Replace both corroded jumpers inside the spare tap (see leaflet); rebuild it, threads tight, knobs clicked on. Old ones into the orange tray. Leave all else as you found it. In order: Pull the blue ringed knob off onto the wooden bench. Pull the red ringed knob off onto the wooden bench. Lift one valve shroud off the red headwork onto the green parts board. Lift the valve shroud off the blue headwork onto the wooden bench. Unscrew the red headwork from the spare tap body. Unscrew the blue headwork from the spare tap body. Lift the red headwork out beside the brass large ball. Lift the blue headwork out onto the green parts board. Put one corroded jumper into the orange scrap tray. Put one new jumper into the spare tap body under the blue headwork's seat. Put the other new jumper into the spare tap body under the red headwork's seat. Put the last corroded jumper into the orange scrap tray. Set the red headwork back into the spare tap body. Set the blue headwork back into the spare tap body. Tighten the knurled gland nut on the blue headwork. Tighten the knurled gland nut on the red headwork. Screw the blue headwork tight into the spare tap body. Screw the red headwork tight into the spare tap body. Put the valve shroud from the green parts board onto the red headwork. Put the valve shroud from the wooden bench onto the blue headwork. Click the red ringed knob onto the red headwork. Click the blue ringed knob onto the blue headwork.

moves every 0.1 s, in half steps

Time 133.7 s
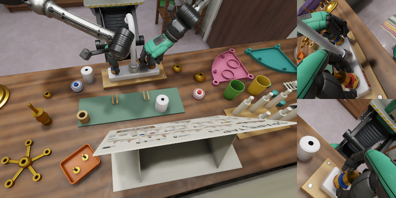C558 R473626366501600501455500589035t515522625i523571626m506571626r490540566l479539559e414552370 L510626374501600501594499534034t515478625i524428626m506429626r490460566l479461559e587553439

R500504500499466502500t501506499i500499499m500500499r500500499 L499500502499474502500t501492499i499504499m500504499r500499499l500500499
Rt501512497i500498498m500499498r500500497l501501498 Lt502485496i499506498m500506497r500500497l500500497
Rt501519495i499493498m500493498 Lt502479494i499511498m499511497l501500497
Rm500494498r500500497l501501497 Lt501482495i499508498m499508497r500500497
Rt502519495i499493499m500493498r500500497 Lr500500497l501499497
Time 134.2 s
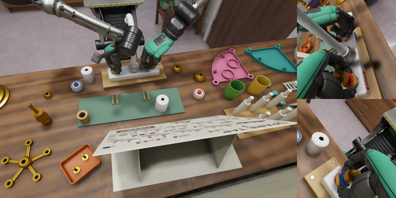C558 R474626365500600500442500581028t515526624i523568624m506569624r490540563l479540557e417552370 L510626375500600501590500544027t516474624i524432625m506432625r491460562l479461556e588552441

Rr500500497l500500498 Lt501481494i499508498m500508497
R496498502500504500500t502521494i500492498m500493498r500500497l500500498 Lt501479494m500509497r500500497l500500498
R499500502500534500500t503529490i499488497m500490497r500500497l500500498 L500500500498528499500t502472490i498512496m500513495r499500497l500500498
R499500502499574502500t503530489m500489496l500501498e453506499 L498500499498562499500t502471489i498513496
R497500500499600502500t504531488i498487496m500489496r500501498l500501498 L498500499500586500500t501470489i498515496m500515495r500499498l500499498e477510448
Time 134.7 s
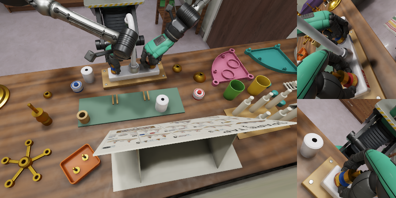C558 R474626365500600500464500593025t513527624i524567625m506566624r491540558l479540553e413553370 L510626375501600500597500525026t516473624i524432625m506433624r490460558l479460553e587554439

R496498502500606500500t506531489l500501498 L498500499500596500500
R496498502500608497500e406500511 L497500500500600500500
R496498502498608499500t508531489r499501499l500501499 L497502500500600500500r499498499l500499499
R496498502500608500500e405490523 L497502503498602499500
R496498502501604498500 L497502503500600497500
